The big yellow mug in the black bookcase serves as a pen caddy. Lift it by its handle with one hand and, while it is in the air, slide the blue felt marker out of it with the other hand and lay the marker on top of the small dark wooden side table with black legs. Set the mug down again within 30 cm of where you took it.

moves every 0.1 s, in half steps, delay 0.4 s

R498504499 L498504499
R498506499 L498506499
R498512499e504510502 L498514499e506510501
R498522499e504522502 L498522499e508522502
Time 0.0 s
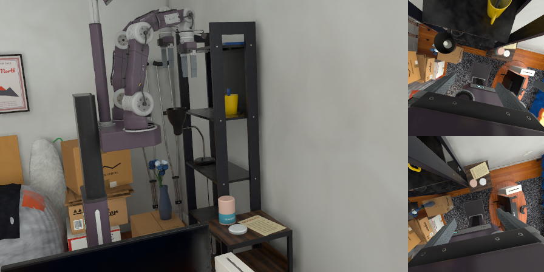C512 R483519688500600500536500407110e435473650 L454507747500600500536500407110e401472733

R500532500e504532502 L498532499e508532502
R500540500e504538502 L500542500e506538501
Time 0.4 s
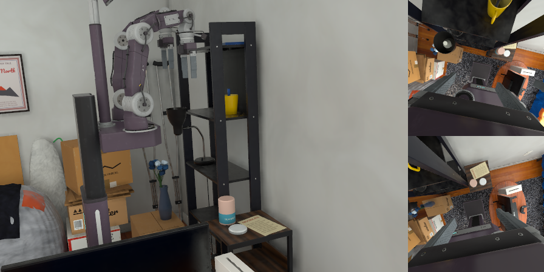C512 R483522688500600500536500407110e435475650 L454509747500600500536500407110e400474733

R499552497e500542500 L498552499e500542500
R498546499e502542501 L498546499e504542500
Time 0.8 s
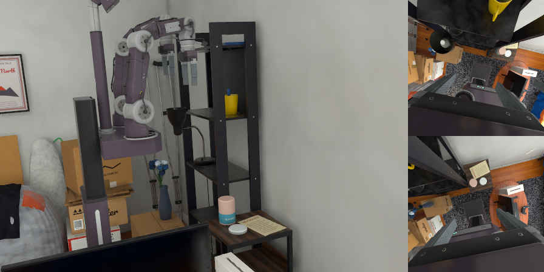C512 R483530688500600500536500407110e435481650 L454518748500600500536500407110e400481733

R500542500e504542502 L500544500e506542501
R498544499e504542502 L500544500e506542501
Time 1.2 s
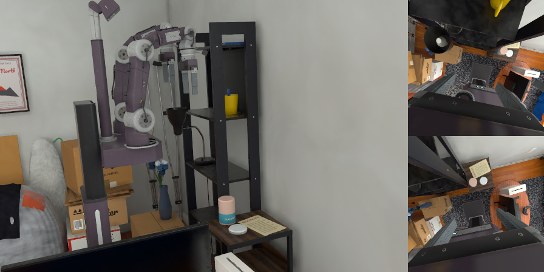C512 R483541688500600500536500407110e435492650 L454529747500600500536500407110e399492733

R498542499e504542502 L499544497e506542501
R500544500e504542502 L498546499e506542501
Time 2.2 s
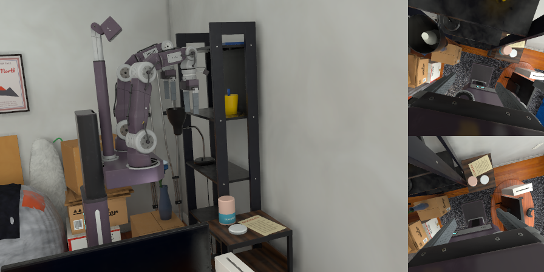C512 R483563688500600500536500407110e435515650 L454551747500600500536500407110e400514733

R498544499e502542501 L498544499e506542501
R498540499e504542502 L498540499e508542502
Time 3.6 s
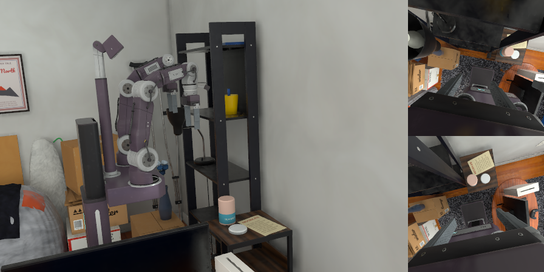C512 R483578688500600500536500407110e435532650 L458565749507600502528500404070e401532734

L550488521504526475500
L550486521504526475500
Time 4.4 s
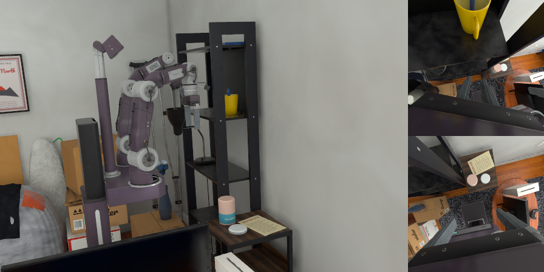C512 R483578688500600500536500407110e435532650 L479559758539592498493501400027e403532736

L547484517495526475500
L544486515494522477500
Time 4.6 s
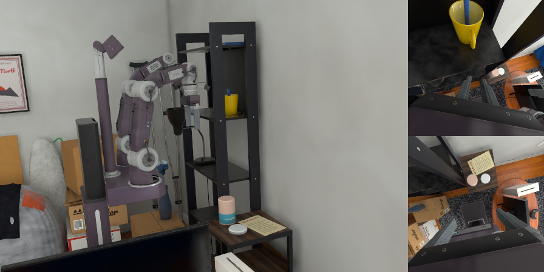C512 R483578688500600500536500407110e435532650 L485556761549587491481501402027e406533739

L538488513493520479500
L531490509494518481500
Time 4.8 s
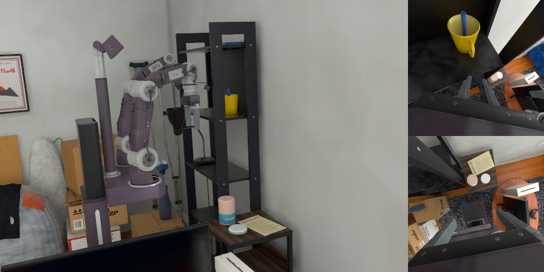C512 R483578688500600500536500407110e435532650 L491554763556582485471502404027e408534742

L526492506495516484500
L520494505496512487500
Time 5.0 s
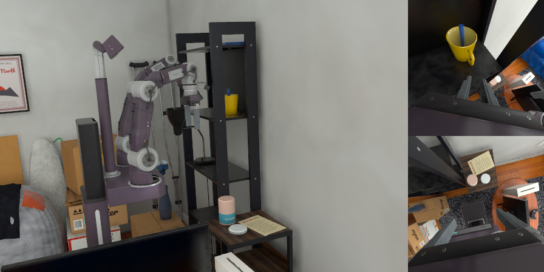C512 R483578688500600500536500407110e435532650 L496552765561576478463502407027e412535746

L514498503497508492500
L506500501498504495500
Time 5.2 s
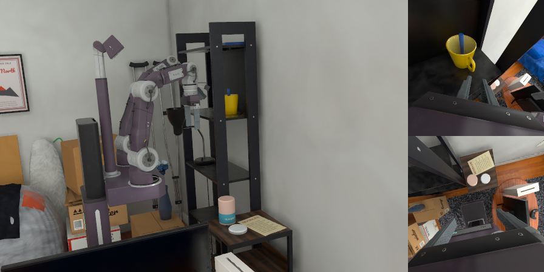C512 R483578688500600500536500407110e435532650 L500551766564571471457503410027e415537750

L499502497
hold
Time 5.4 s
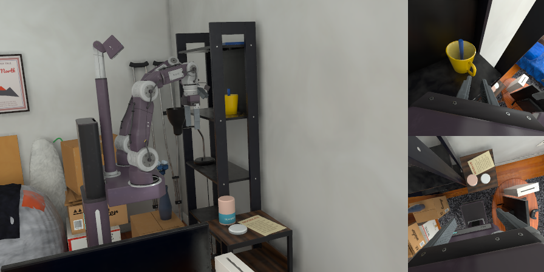C512 R483578688500600500536500407110e435532650 L502549767566568467452503412027e417539753

hold
hold
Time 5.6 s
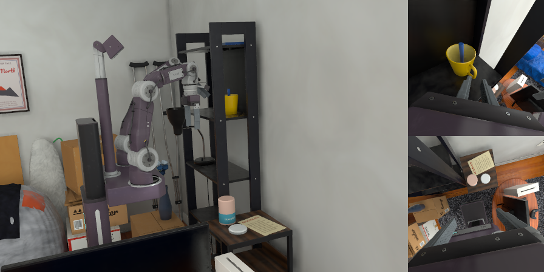C512 R483578688500600500536500407110e435532650 L503549768566566465451504413027e419540755

hold
L498506495
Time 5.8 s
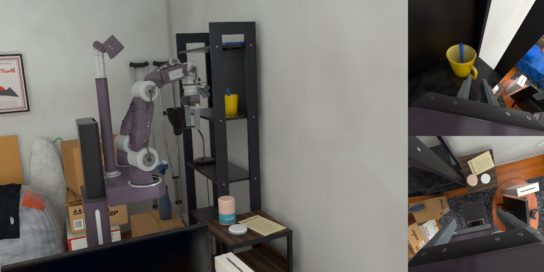C512 R483578688500600500536500407110e435532650 L503549768567566465451504413027e418539754

L496508494
hold
L496504496
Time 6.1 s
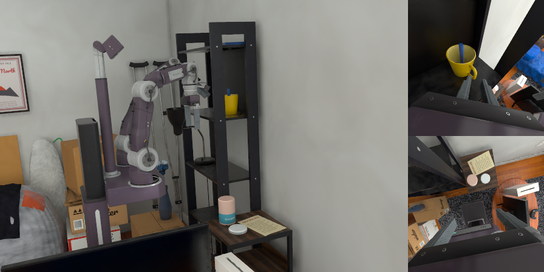C512 R483578688500600500536500407110e435532650 L503549767567566465451504413027e418539754

hold
hold
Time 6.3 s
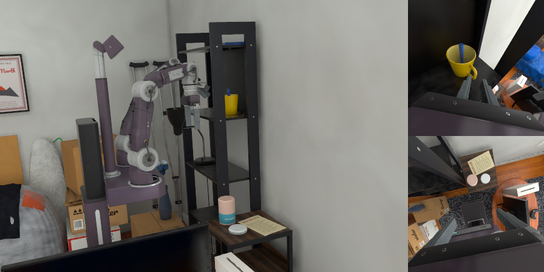C512 R483578688500600500536500407110e435532650 L503549767567566465451504413027e418539754

L500508496499504497500
L504512496496510494500
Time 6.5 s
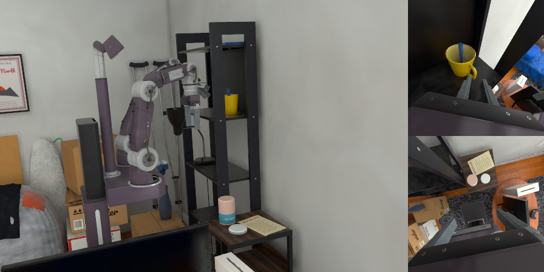C512 R483578688500600500536500407110e435532650 L503550767567566465451504413027e418539754

L511518496494514490500
L513524496491520487500
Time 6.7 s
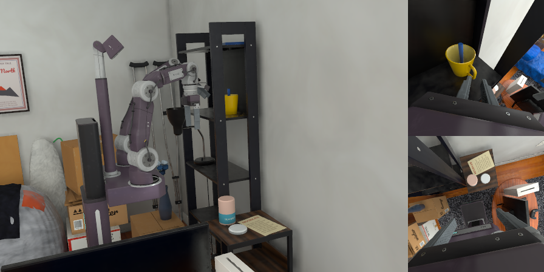C512 R483578688500600500536500407110e435532650 L503549767567566465451504413027e418539754

L515526496489524486500
L515526496488526485500
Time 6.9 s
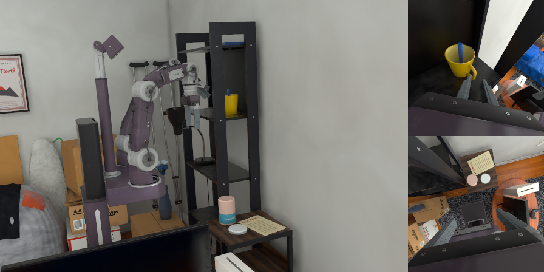C512 R483578688500600500536500407110e435532650 L504550767567565463449504414027e418539754

L516526495488524485500
L514526494489522486500
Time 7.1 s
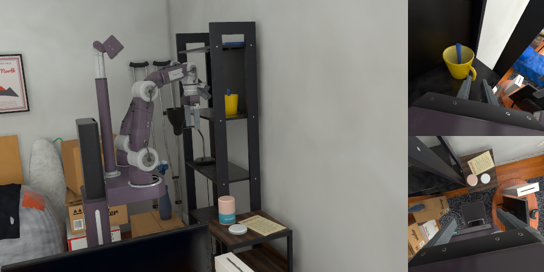C512 R483578688500600500536500407110e435532650 L506552767567560456442504418027e419540756

L514524489490518488500
L517522484492514494500
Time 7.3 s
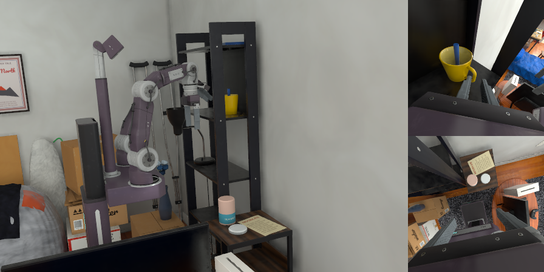C512 R483578688500600500536500407110e435532650 L508555766565554447435504424027e422544761

L519520476
L519520471498502499500
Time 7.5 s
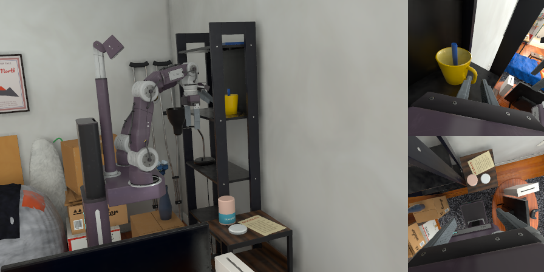C512 R483578688500600500536500407110e435532650 L509557766563548439429504430027e425547764

L516516472
L513514478
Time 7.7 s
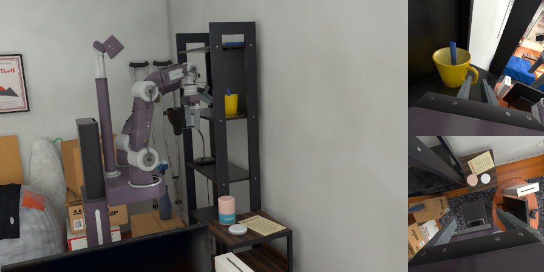C512 R483578688500600500536500407110e435532650 L512560765561545434425504434027e428550766

L507510486
L501506494
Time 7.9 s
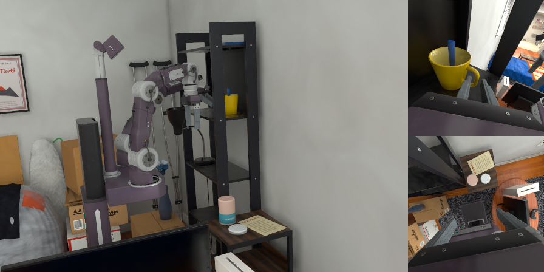C512 R483578688500600500536500407110e435532650 L514562762560544433424503435027e429550765

hold
hold
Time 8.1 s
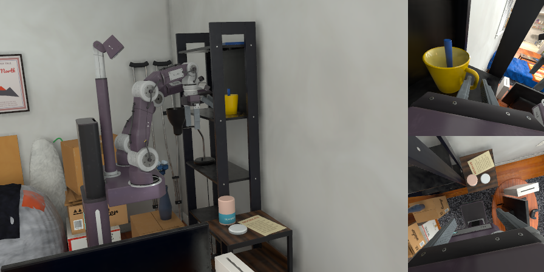C512 R483578688500600500536500407110e435532650 L516563760560544433424503435027e429549764

hold
hold
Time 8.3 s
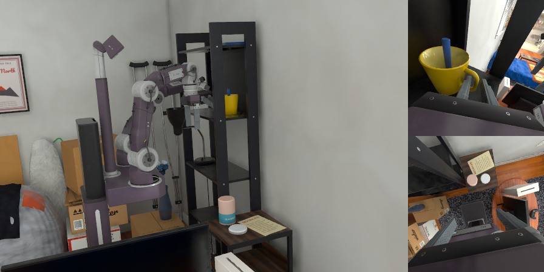C512 R483578688500600500536500407110e435532650 L516563760560544433424503435027e429549763

L496500498
hold
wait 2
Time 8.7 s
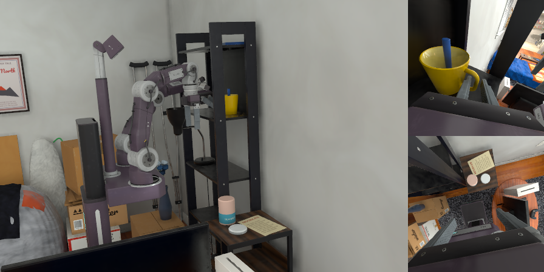C512 R483578688500600500536500407110e435532650 L516563760560544433425503434027e429549763

L497502496501500498473
hold
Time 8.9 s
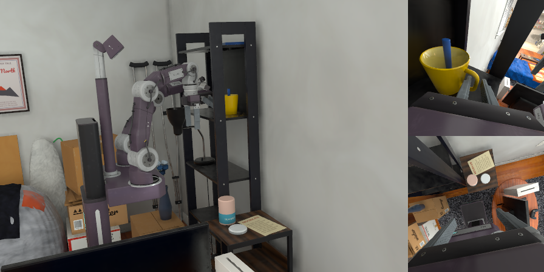C512 R483578688500600500536500407110e435532650 L516563760560544433425504434027e429549764

hold
hold
hold
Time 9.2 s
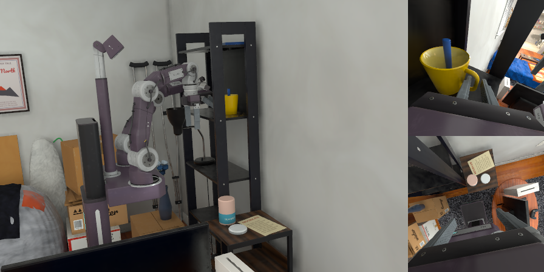C512 R483578688500600500536500407110e435532650 L516563760560544433425504434027e429549764

hold
hold
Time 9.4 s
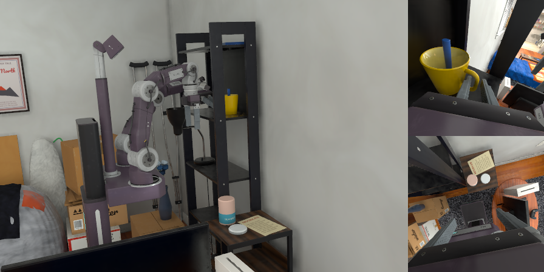C512 R483578688500600500536500407110e435532650 L516563760560544433425504434027e429549763

hold
hold
